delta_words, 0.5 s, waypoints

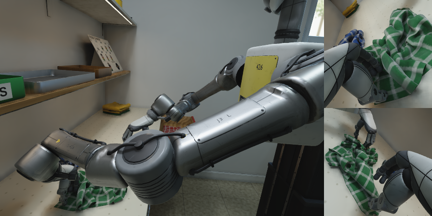R -93 391 746, -9 100 -3, -94 -9 -34, 44, tips 14 21 134, 25 80 136, 6 81 135, -11 81 131. L -297 486 537, 0 100 4, 3 4 -100, 43, tips 14 -21 135, 25 -80 136, 6 -80 136, -11 -81 131. Base. Camera 1313, 2 26 97, 100 -7 0

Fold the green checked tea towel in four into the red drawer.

R right 0 close 1t500500500m500499500r500499500 L down 11 away 1 open 1t500500500i500500500m500500499r500500500 B500500500
